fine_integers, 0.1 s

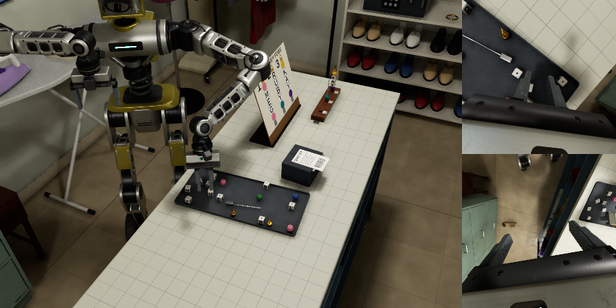R 357 -69 332, 0 0 -100, 0 100 0, 110. L 493 249 64, 40 0 -92, -2 -100 -1, 30. Base. Camera 1580 311 1113, -77 2 -64, 6 100 -4
35664,-6916,33188,4,31415,4,11000,49276,24915,6443,-30730,315,-6445,2957,0,0,0

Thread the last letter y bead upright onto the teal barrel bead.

35666,-6920,33191,5,31414,4,11000,49541,23511,6229,-30866,2330,-6918,2957,2,-2,-3
